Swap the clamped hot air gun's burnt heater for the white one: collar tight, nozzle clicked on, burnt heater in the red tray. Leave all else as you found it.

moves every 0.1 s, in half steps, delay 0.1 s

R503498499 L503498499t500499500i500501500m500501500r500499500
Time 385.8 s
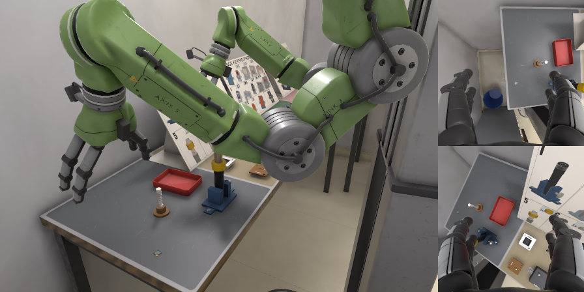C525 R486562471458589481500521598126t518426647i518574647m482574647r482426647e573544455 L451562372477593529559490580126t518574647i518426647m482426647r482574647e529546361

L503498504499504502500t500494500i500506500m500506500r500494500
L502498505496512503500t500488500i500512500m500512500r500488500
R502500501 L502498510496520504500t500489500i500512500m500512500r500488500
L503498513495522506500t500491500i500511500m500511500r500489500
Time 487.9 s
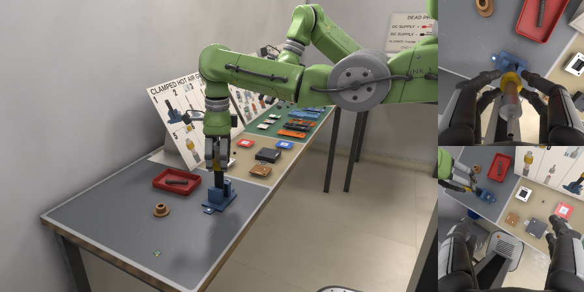C525 R541562474458589481500521598126t518426647i518574647m482574647r482426647e627545458 L500589426500600500494500600031t519524647i518477647m482477646r482523647e565527383

L501500498500392500500
L501498498500392500500
L503498499500392500500
L503500499500392500500
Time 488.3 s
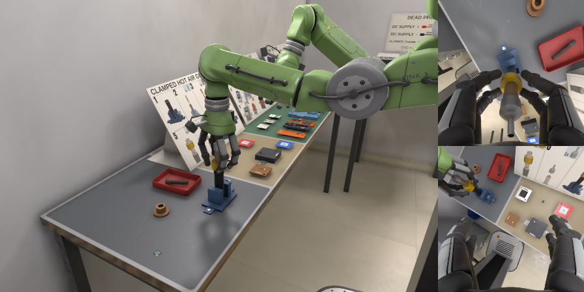C525 R540562474458589481500521598126t518426647i518574647m482574647r482426647e627545458 L500589426500600500432500574031t519524647i518477647m482477646r482523647e565530383

L503500499500392500500e497510501
L501498498500392500500
L503498499500392500500
L502498501500392500500
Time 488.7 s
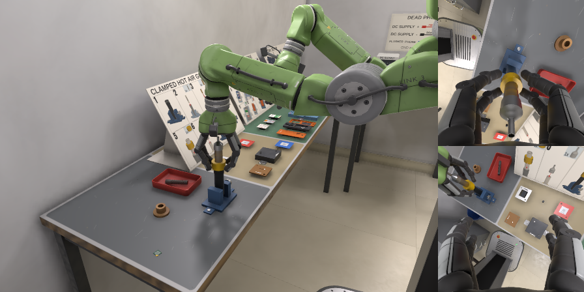C525 R541562474458589481500521598126t518426647i518574647m482574647r482426647e627545458 L500589426500600500400500505031t519524647i518477647m482477646r482523647e565533383

L502500501500394500500
L501498498502392501500
L501500498500392500500
L501498498500392500500
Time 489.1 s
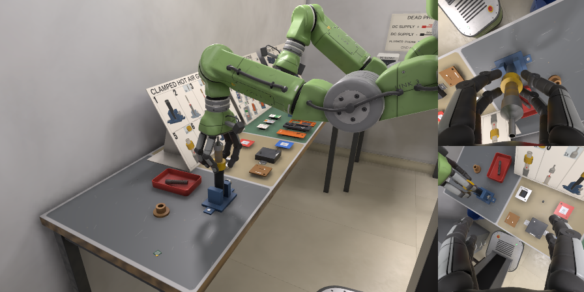C525 R540562474458589481500521598126t518426647i518574647m482574647r482426647e627545458 L500589426499600500425500433031t519524647i518477647m482477646r482523647e565536383

L503498499500394500500
L503500499500392500500
L500498500502392501500
L501498498502392501500
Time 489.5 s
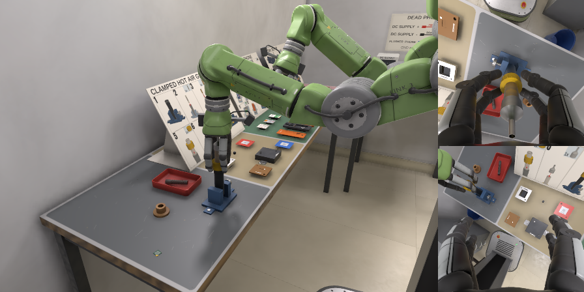C525 R541562474458589481500521598126t518426647i518574647m482574647r482426647e627545458 L501589426500600500493500400031t519524647i518477647m482477646r482523647e564539384

L501498498501392498500
L503500499501392498500
Re499502502 L501500498500392500500e497506501
L501498498500394500500
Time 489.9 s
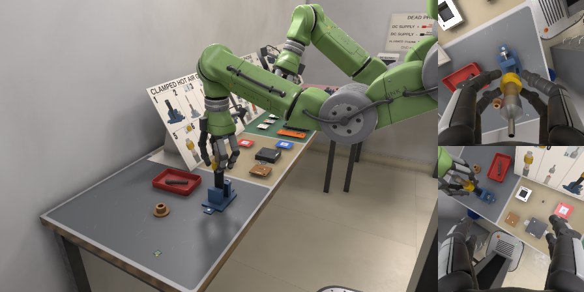C525 R541562474458589481500521598126t518426647i518574647m482574647r482426647e627545458 L500589426500600500565500424031t519524647i518477647m482477646r482523647e563542384

L503498499500394500500
L503498499500400500500
L503498499500436500500
L501500498500474500500
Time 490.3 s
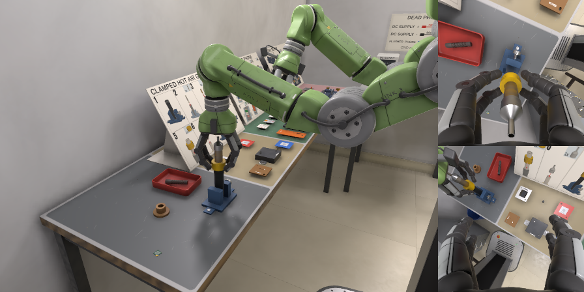C525 R541562474458589481500521598126t518426647i518574647m482574647r482426647e627546458 L501589426500600500599500489031t519524647i518477647m482477646r482523647e563544384

hold
hold
L503498499502498501500t500497500i500503500m500502500r500497500
L503498499502496501500t500495500i500505500m500504500r500495500
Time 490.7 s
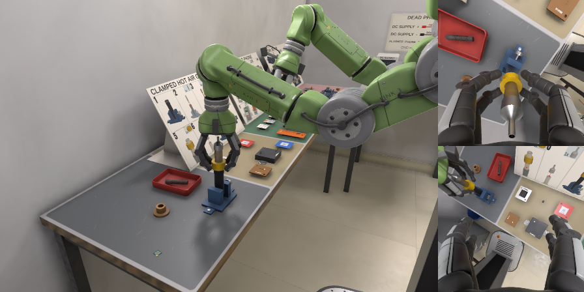C525 R540562474458589481500521598126t518426647i518574647m482574647r482426647e627546458 L500589426500600500600500491031t519524647i518477647m482477646r482523647e563544385

Li500505500r500495500
Lt500495500i500505500m500504500r500495500
Lt500495500i500505500m500504500r500495500
L503498499499504502500t500495500i500506500m500504501r500495500
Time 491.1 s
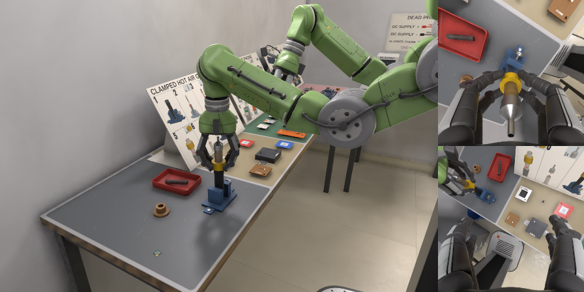C525 R541562474458589481500521598126t518426647i518574647m482574647r482426647e627546458 L500589426500600501600500493019t519517647i518482647m482481646r482518647e563544384

L503498499499522502500t500499500i500502499m500501500r500498499
L501500498500546500500t499496498i500508497m500507498r500492497
L501500498500574500500t499492496i500514494m500512495r500486494
L501498498500594500500t499489495i500517493m500515494r500483493
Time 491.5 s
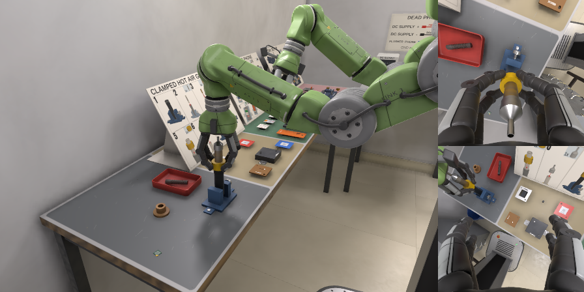C525 R541562474458589481500521598126t518426647i518574647m482574647r482426647e627546458 L500589426500600500596500471016t519515646i518484647m482483646r482516646e563544384

L503498499500606500500m500515494
L503498499500608500500
L503498499500608500500
L503498499499608502500
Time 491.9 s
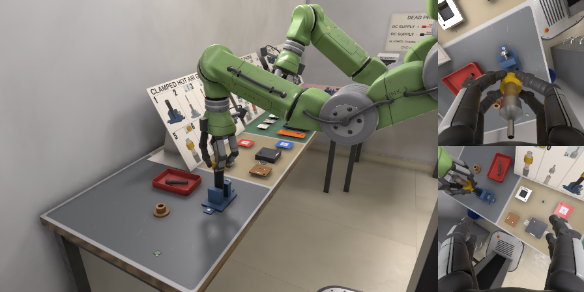C525 R540562474458589481500521598126t518426647i518574647m482574647r482426647e627546458 L500589426500600501542501409013t519514646i518486646m482484646r482515646e564542384

L503498499499608502500
L503498499500608500500
L503498499500608500500
L503498499500610500500
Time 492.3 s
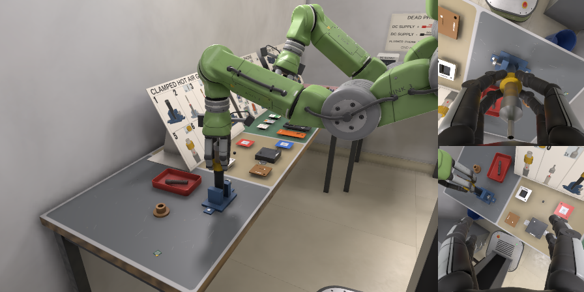C525 R540562474458589481500521598126t518426647i518574647m482574647r482426647e627546458 L500589426500600501466500406012t519514646i518486646m482484646r482515646e564539384

L503498499500610500500
L503498499499608502500
L503496499499608502500
L503498499500608500500
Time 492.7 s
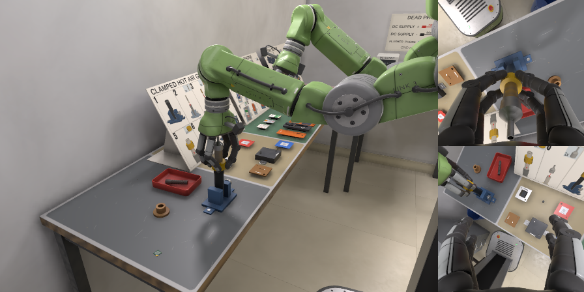C525 R540562474458589481500521598126t518426647i518574647m482574647r482426647e627546458 L500589426499600500414500449012t519514646i518486646m482485646r482515646e565538383

L503498499500608500500
L503498499499608502500
L503498499499608502500
L503496499500608500500
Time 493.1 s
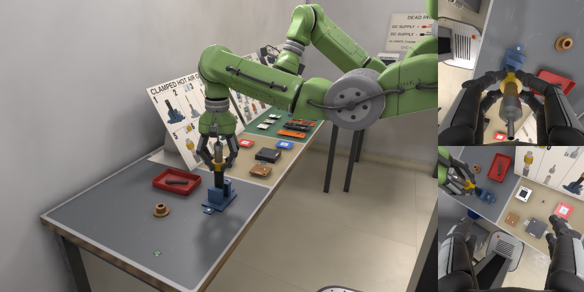C525 R540562474458589481500521598126t518426647i518574647m482574647r482426647e627546458 L500589426500600500403499524012t519514646i518486646m482485646r482515646e565535383

L503498499500608500500
L503498499500608500500
L503496499499608502500
L503498499500608500500
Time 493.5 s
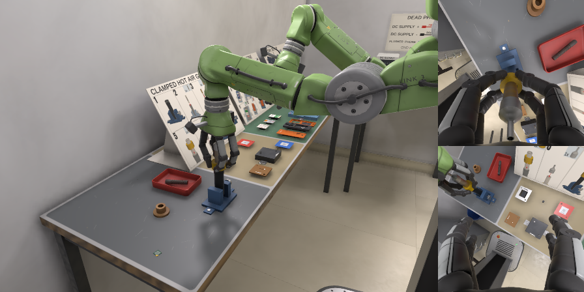C525 R540562474458589481500521598126t518426647i518574647m482574647r482426647e627546458 L500589426500600500447500585012t519514646i518486646m482485646r482515646e565532383

L503498499500608500500
L503496499500608500500
L503496499500610500500
L503498499500610500500
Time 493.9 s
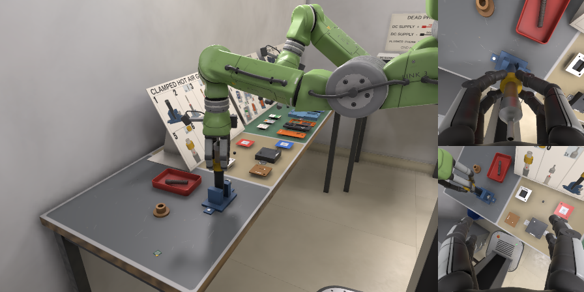C525 R540562474458589481500521598126t518426647i518574647m482574647r482426647e627546458 L500589426500600500522500598012t519514646i518486646m482485646r482515646e565529383

L503498499502608501500
L503496499502600501500
L503498499500566500500
hold
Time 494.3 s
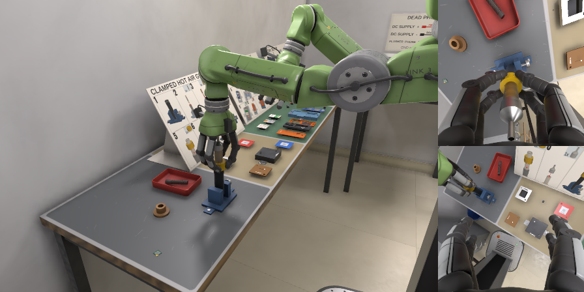C525 R540562474458589481500521598126t518426647i518574647m482574647r482426647e627546458 L500589426500600500583500555012t519514646i518486646m482485646r482515646e565526383

hold
hold
L503496499500502500500t500495498i500507497m500507497r500492497
L503496499500506500500t500499500i500501500m500501500r500499500
Lt500501500i500499500m500499500r500501500
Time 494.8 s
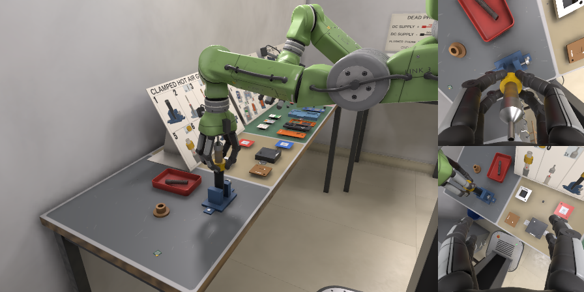C525 R540562474458589481500521598126t518426647i518574647m482574647r482426647e627546458 L500589426500600500585500553013t519514646i518485646m482484646r482515646e565526383

L503498499502498501500t500502500i500499500m500499500r500501500
L503498499502478501500t500503500i500499500m500499500r500502500
L501498498500454500500t500503500i500498500m500498500r500503500
L501498498500426500500t499507500i500494500m500494500r500507500
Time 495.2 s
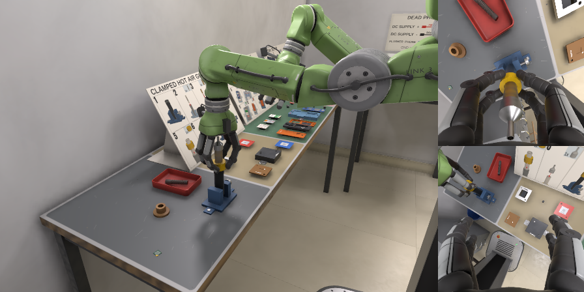C525 R541562474458589481500521598126t518426647i518574647m482574647r482426647e627546458 L501589426500600501582500557017t519516646i518483646m482482646r482517646e565526383

L501500498500406500500i500492500m500493500r500507500
L504500497500396500500i500494500m500496500r500504500
L503498499500396500500t500502501i500498500m500499500
L503498499500396500500
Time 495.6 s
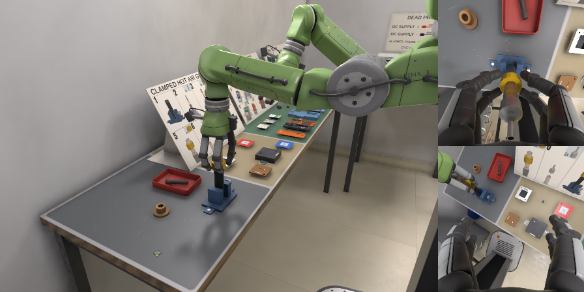C525 R541562474458589481500521598126t518426647i518574647m482574647r482426647e626546458 L501589426500600500525500597031t518523646i518476647m482476646r482524646e565530383

L501500498500394500500
L501500498500394500500
L501498498500396500500
L503498499500396500500
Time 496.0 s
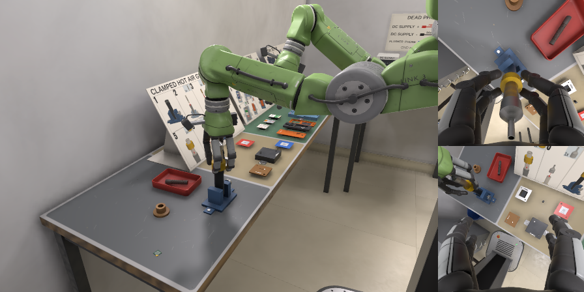C525 R541562474458589481500521598126t518426647i518574647m482574647r482426647e626546458 L500589426500600500452500588032t519524647i518476647m482476646r482524646e565533383

L503498499500394500500
L502498501500394500500
L500498500500396500500
L501500498500396500500
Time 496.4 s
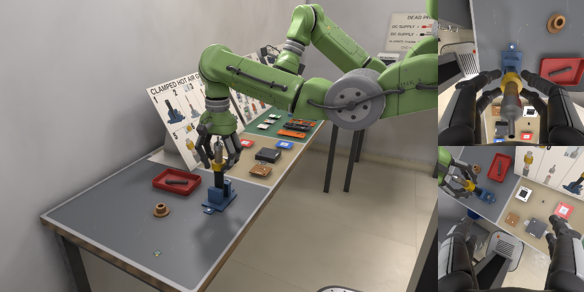C525 R541562474458589481500521598126t518426647i518574647m482574647r482426647e626546458 L501589426500600500408500540032t519524647i518476647m482476646r482524646e565535383

L501500498500394500500
L503500499502394501500
L503498499502396501500
L501498498500396500500e497506501
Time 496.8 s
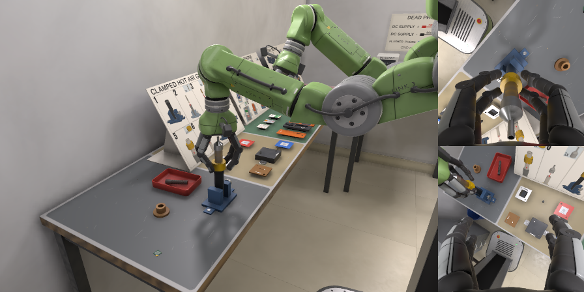C525 R540562474458589481500521598126t518426647i518574647m482574647r482426647e626546458 L501589426499600500410499457032t519524647i518476647m482476646r482524646e565540384

L501498498501402498500
L503500499501436498500
hold
hold
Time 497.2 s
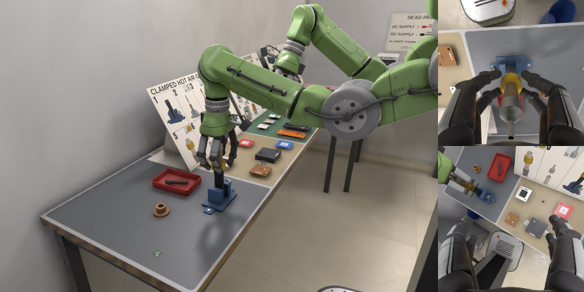C525 R541562474458589481500521598126t518426647i518574647m482574647r482426647e627546458 L501589426500600500446500416032t519524647i518476647m482476646r482524646e564540384

hold
L501498498500500500500t500494500i500505500m500504500r500495500
hold
Lt500494500i500505500m500504500r500495500
Lt500494500i500505500m500504500r500495500
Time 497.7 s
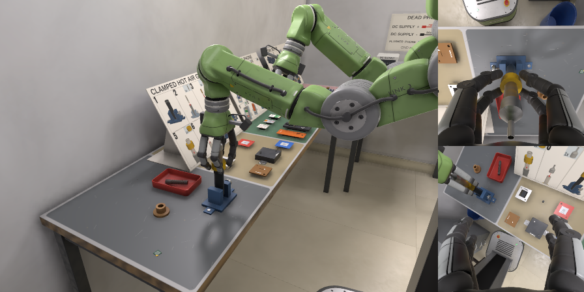C525 R541562474458589481500521598126t518426647i518574647m482574647r482426647e627546458 L500589426500600500447500415024t519519647i518479647m482479646r482520647e564540384

Lt500494500i500505500m500504500r500495500
Lt500494500i500505500m500504500r500498500
Lt500498499i500502499m500501500r500498499
Lt500490495i500514494m500513495r500486494
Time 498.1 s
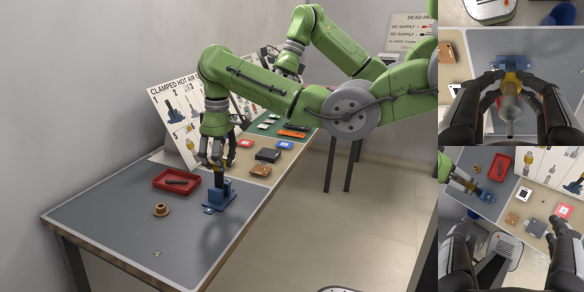C525 R540562474458589481500521598126t518426647i518574647m482574647r482426647e627546458 L500589426500600500447500415016t519515648i518483647m482481647r482517647e564540384

Lt500482491i500525488m500525489r500474488
Lt500477488i500531483m500532483r500468483
L502496501499510502500t499484493i500521491m500521491r500477490
L502496501499528502500t499486493i500520491r500479490
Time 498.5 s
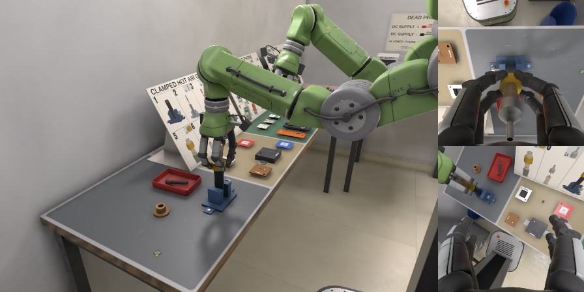C525 R540562474458589481500521598126t518426647i518574647m482574647r482426647e627546458 L500590426500600500446500416007t520509645i518487645m482485645r482515646e564540384

L500496500500554500500
L500496500500582500500t498487493i500522489m500522489r500475488
L500496500500598500500t498485492i500525487m500525487r500472486
L502496501500602500500t498483491i500528485m500528485r500470484
